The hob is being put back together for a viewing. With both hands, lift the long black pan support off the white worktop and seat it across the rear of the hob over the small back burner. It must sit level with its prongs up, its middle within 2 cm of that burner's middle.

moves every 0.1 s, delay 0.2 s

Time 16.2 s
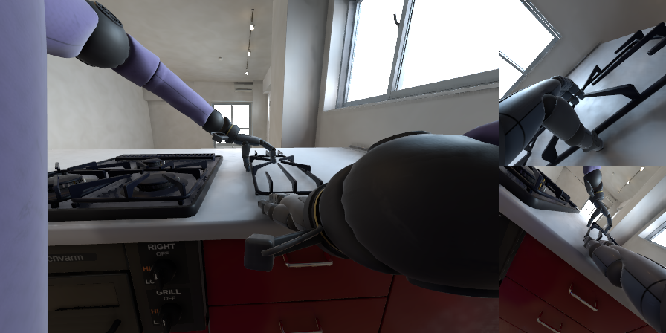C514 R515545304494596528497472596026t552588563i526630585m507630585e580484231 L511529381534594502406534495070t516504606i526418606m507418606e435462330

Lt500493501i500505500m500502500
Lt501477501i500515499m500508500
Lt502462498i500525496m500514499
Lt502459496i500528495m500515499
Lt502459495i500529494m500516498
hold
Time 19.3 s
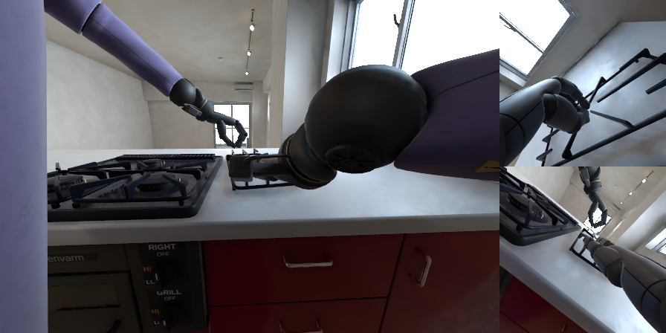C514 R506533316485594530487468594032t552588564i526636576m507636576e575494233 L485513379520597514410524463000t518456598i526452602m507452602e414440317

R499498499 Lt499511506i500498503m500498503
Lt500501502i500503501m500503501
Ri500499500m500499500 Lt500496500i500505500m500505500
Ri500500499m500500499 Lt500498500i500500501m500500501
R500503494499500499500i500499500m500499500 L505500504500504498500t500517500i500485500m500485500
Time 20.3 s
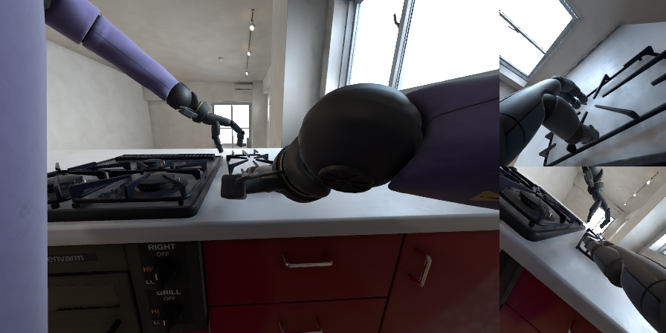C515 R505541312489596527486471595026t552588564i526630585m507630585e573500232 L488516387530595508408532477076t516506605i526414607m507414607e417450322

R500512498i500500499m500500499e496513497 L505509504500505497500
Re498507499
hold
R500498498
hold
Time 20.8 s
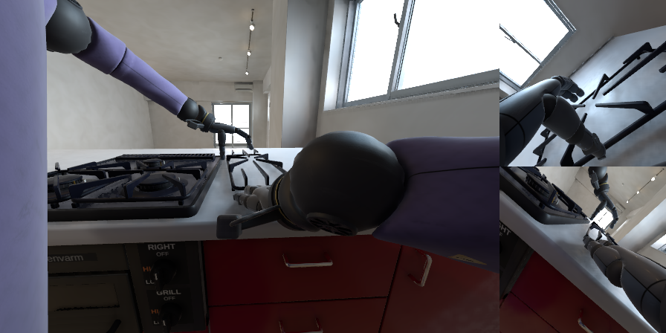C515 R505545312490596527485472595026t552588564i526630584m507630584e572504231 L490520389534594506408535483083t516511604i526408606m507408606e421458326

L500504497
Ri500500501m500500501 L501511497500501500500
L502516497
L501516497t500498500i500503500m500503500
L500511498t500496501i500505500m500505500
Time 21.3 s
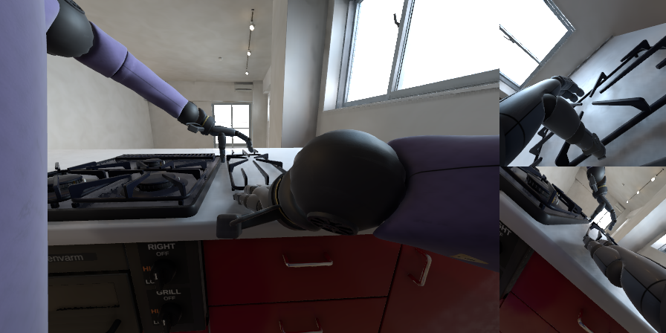C515 R505545312490596527485472595026t552588564i526630585m507630585e572504231 L491524389534594506408535483083t516511604i526408606m507408606e422460327

Ri500500499m500500499 L500506498t500491501i500505500m500505500
Ri500501499m500501499 L500503498t500492501i500505500m500505500
Ri500500499m500500499 Lt500493500i500505500m500505500
Lt500500501i500505500m500505500
Lt500501500i500505500m500505500
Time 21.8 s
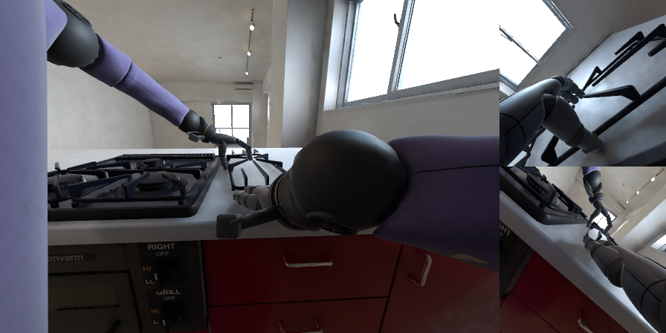C514 R505545312490596527485472595026t552588564i526630584m507630584e572504231 L491529388534594506408535483071t517503605i526416606m507416606e422463328

Li500505500m500505500
Lt500501500i500500501m500505500
Ri500500501m500500501 Li500499500m500505500
Lm500505500
hold
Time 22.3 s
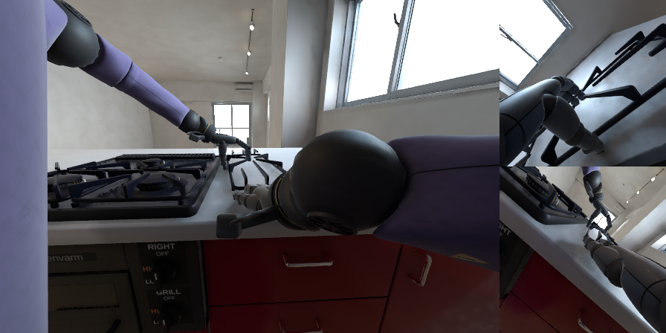C515 R505545312490596527485472595026t552588564i526630584m507630584e572504231 L491529389534594506408535483070t516506606i526420607m507420607e422463328

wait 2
Li500501500m500501500
Lt501486502i500510500m500506500
Lt501470502i500521498m500511500
Ri500500499m500500499 Lt502458498i500529494m500516498
Li500527494
Lt502459497i500528494m500515498
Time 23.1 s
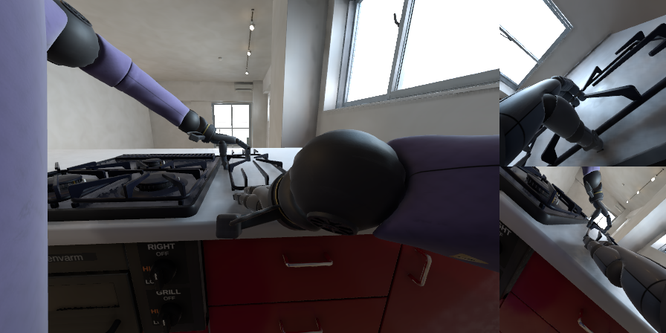C515 R505545312490596527485472595026t552588564i526630585m507630585e572504231 L491529389534594506408534483064t517502606i526423607m507423607e422463328

Li500527494
L500497499
Ri500500501m500500501 L499493499498500499500
L499488499496500500500
L500484500496500499500
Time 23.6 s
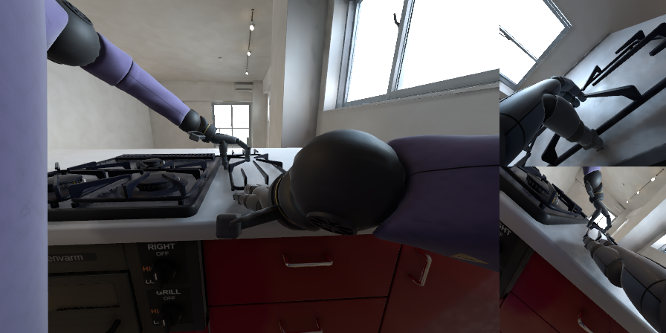C515 R505545312490596527485472595026t552588564i526630584m507630584e572504231 L491529388533594504407533483063t517502606i526424607m507424607e423462328

L501484500496500499500
Ri500500499m500500499 L501488499
Ri500501499m500501499 L501491498
hold
L500495498500500498500
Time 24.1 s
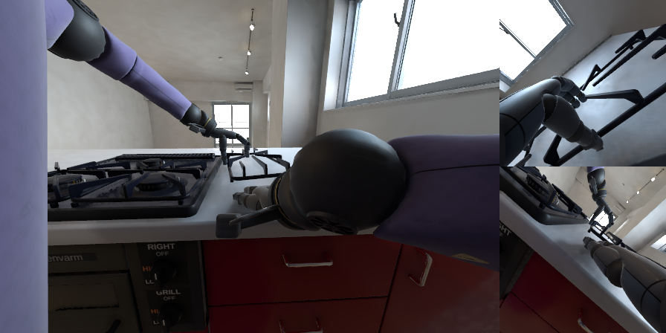C515 R505545312490596527485472595026t552588564i526630585m507630585e572504231 L491525389532595499407531481061t516502606i526425607m507425607e426460328

Ri500499501m500499501
Ri500499500m500499500 L499496498501500498500
hold
hold
R498498508500500498500
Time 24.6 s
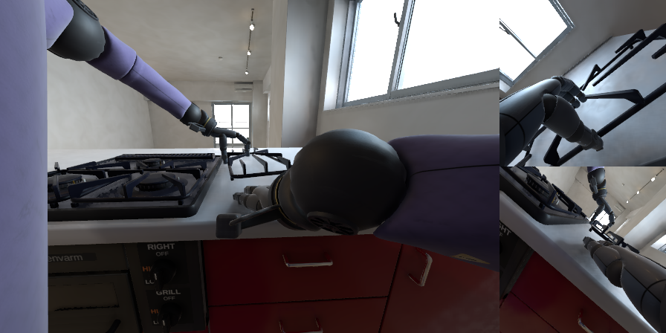C515 R505545312490596527485472595026t552588564i526629584m507629584e572504231 L491524389533594499407532481061t517502606i526425607m507425607e425460328

R495497518500499497500i500500501m500500501
R494494522501499497500i500499502m500499502 L499497499
R495492520501500497500i500500501m500500501
R497490512501500498500 L500496497502500499500
R498489505i500501499m500501499 L500494497504500500500
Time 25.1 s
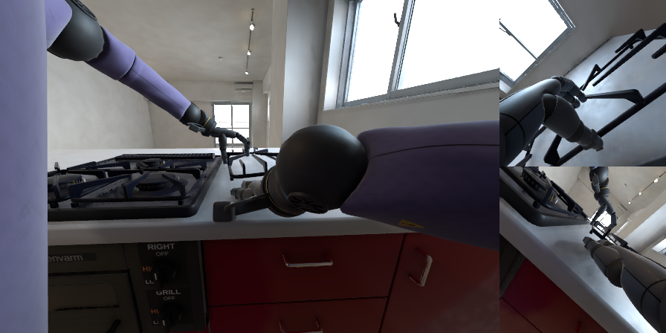C515 R504544320495596527483473595026t552588564i526629585m507629585e566501235 L491524389533594499407532481061t517502606i526425607m507425607e425460328

R499488500500500501500i500499500 L499490496505500501500
R499488499500500502500i500501498m500501498 L499486496505500502500
R500492498i500499500m500501499 L499488497504500501500t501459496i500524494m500512498
R500496498i500501498
hold
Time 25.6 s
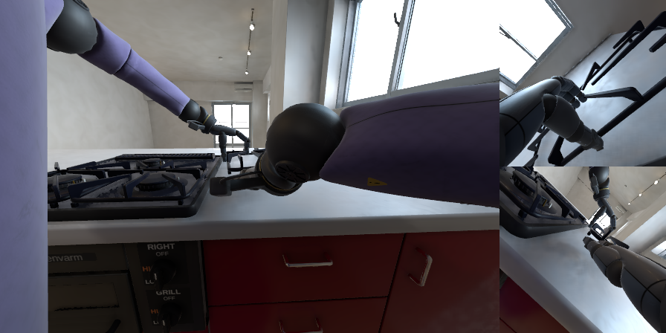C515 R503539322494596527483472595026t552588564i526630585m507630585e565498237 L490521389530595506406530483061t517502607i526425607m507425607e423456326

hold
R500498498
hold
hold
R500498497
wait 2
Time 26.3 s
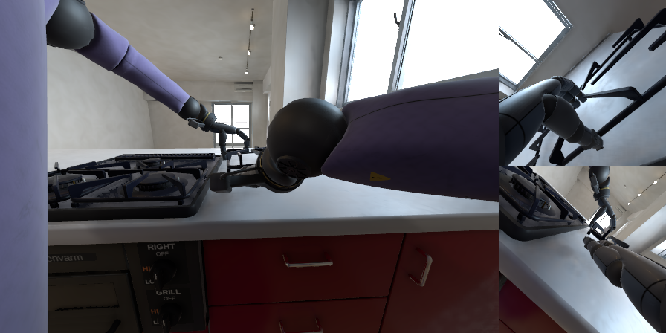C515 R503539322494596527483472595026t552588564i526630585m507630585e565498236 L490521389530595506406530483061t517502606i526425607m507425607e423456326

hold
R498491498500500502500 L494486496502497502500
R496485498500499504500 L487477495503493504500
R494483497501497505500i500500499 L478473492502489504500
R493486497502496505500 L471478490501486504500
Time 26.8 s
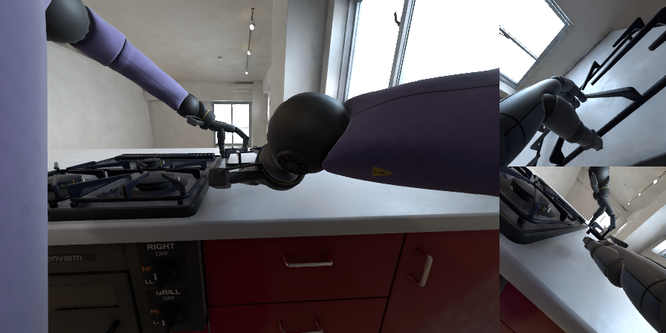C515 R501535322490596527483472595026t552588564i526630585m507630585e566497237 L486516388525596510406527477061t516502606i526425607m507425607e420451324

R493489499502496505500 L467483490501484504500
R492492500502495505500 L467486490501483503500
R492495501502495504500 L467489489500483502500
R493496501502495503500 L468490488500484502500
R493496502502495503500 L468490487499484502500
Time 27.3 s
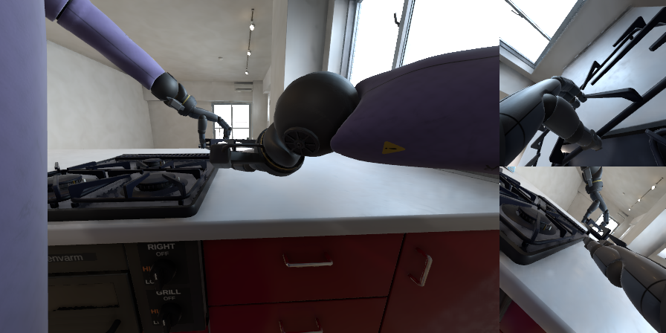C515 R498532322480594528479468592026t552588564i526630584m507630584e566496236 L470510384515598515414521453061t515502606i526425607m507425607e410437313

R494496504502495503500i500499500 L469491487499484502500
R493497505501495503500i500499500 L470492487499483502500
R493497506501495503500i500499500 L470493487499483502500
R492497506502495503500i500500499 L471493486499484502500
R492497507502495503500i500500499 L471494486499484502500
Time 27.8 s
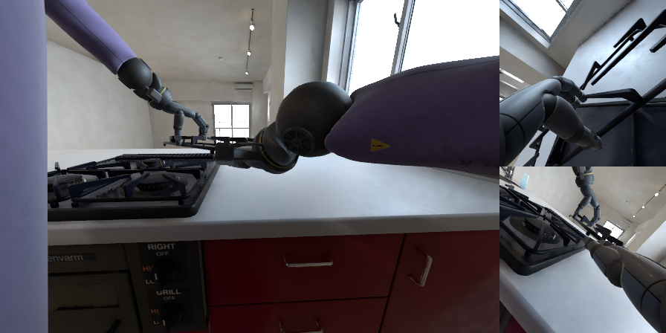C515 R493531326472592528471464589026t552588564i526630585m507630585e564495238 L451508377505599515435515426061t515501606i526425607m507425607e407426302

R492498508502495503500i500500499 L472495486499484501500
R491498509502495502500i500500499 L473496486498483501500
R490499510502495502500i500500499 L474497485498484501500i500525494
R490500510502495502500i500500499 L475498486498484501500t504461496
R491501509502496502500i500500499 L478500488498486500500
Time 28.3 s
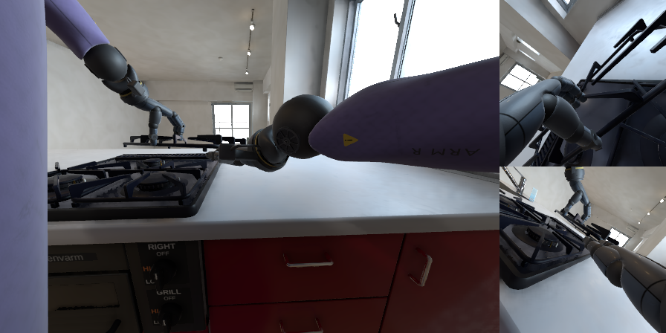C515 R488531332465589528465460584026t552588564i526630585m507630585e558493241 L437508370499599511460510409061t515501606i526425607m507425607e409418293

R492502507502497501500i500500499 L483502490499489500500
R495503503502498500500i500500499e486514500 L490504493499494499500
R498503500i500500499e490521497 L494504495500497499500
R500502498501499500500i500500499e494516497
R500499498i500500499
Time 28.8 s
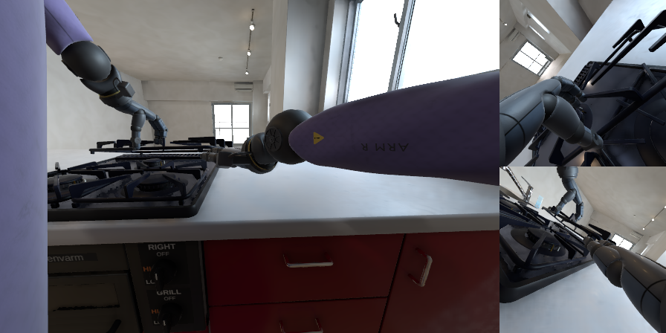C515 R486533335463588529461457582026t552588564i526630585m507630585e551497241 L430512367499600507473506404061t517502606i526425607m507425607e409417291

Ri500500499
Ri500500499
R500498497i500500499
Ri500500499
Ri500500499 L499497500501500502500
R500499497i500500499 L498498502501500503500
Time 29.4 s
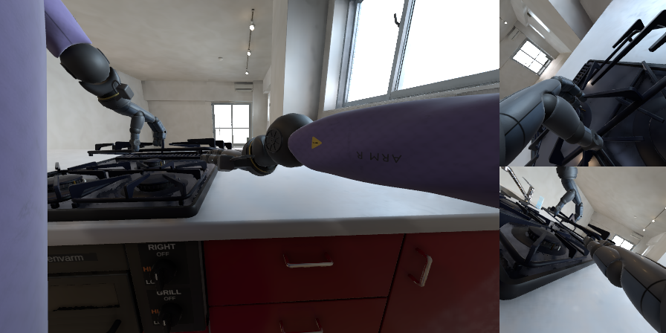C515 R485533335462588529461457581026t552588564i526630585m507630585e550499241 L430512367499600507473506404061t517502606i526425607m507425607e409417291

R501500497i500500499 L497498505501499504500
R500500497i500500499 L494497507501498504500
R502499495i500500499 L492496509502496503500
R504498489i500500499 L490496509502493501500e508503509
R508498484i500500499 L489495510502491500500e507503509
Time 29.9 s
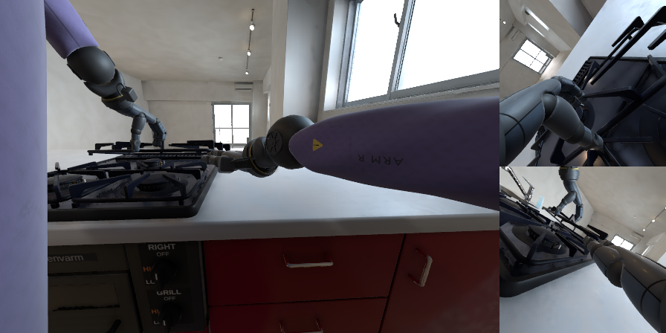C515 R486534335463588529461457581026t552588564i526630585m507630585e551499241 L428512370492599507475504403061t517502606i526425607m507425607e414417294

R512496479i500500499 L487495512501488500500e508505510
R516494473i500500499e534497490 L485495515501486500500e509506512
R517491469i500500499e536494488 L484497515501485500500e509507514
R517487469i499500500 L485498513502486500500e507507513
R516483470 L488504505502490499500e486512508
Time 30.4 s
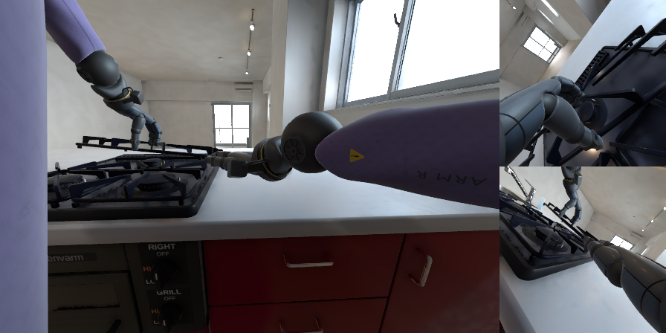C515 R492532325463588529461457581026t552588564i526630585m507630585e566499236 L421512377491599505494504400061t517502606i526425607m507425607e419418299

R515477472 L493508501503495498500e457521501
R511476477 L498512498505498499500e443529497
R508478482 L501514497508500501500t501461497e448533498
R506485489 L503513497509500502500e460533500
L503512496510500502500
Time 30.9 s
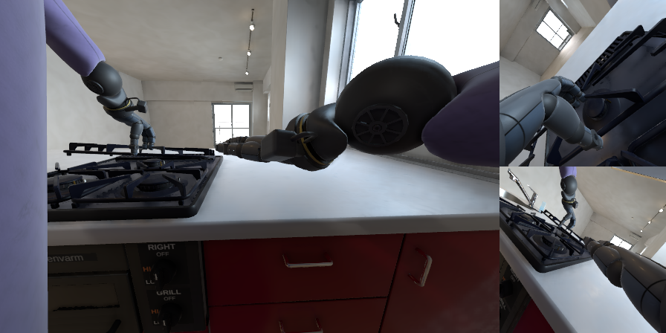C515 R499523312463588529461456581026t552588564i526630584m507630584e579497229 L417518379491599508507509401061t517502606i526425607m507425607e401429299

L502511496509500502500
L501509497508501502500
L501510496t504471484i500529489m500519496
L501508496502500501500t503479487i500528490m500518497
Lt502486490
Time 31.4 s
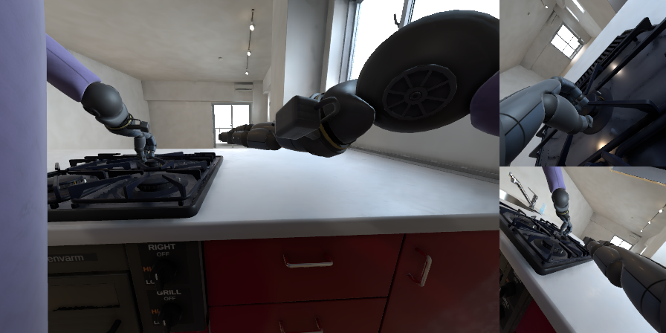C514 R500520311462588529461457581026t552588564i526630585m507630585e580496229 L417524380488596523506524403007t518464604i526441604m507441604e389441299

Lt502490494i500520491m500510498
Lt503488493i500520490m500511497
L500498498500500500500t503487492i500521489
Lt503486491i500521488m500512496
Lt502485490
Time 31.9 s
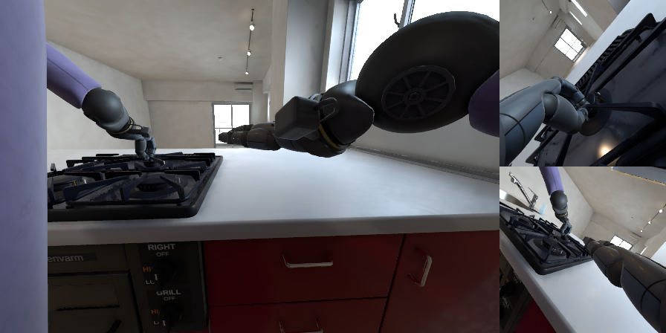C515 R500520311462588529461457581026t552588564i526630585m507630585e580496228 L418525381487596526506527404000t518457599i526453604m507453604e388442299

Li500520488m500511495
Lt502484489m500511495
L500500497t501488493i500516491m500509497
L500499503t500494496i500512494m500506498
L500499509t499500499i500507497m500503499
L500499513t498506501i500501500m500500501
